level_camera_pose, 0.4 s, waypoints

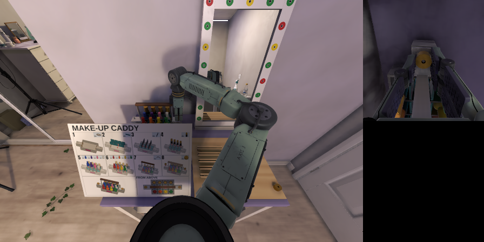R -17 481 540, 0 100 0, 3 0 -100, 23. Base. Camera 554, 0 69 72, 100 0 0
R496620385500600500503500400023 B500500500

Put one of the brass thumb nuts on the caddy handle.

R496620385494600500460498408016
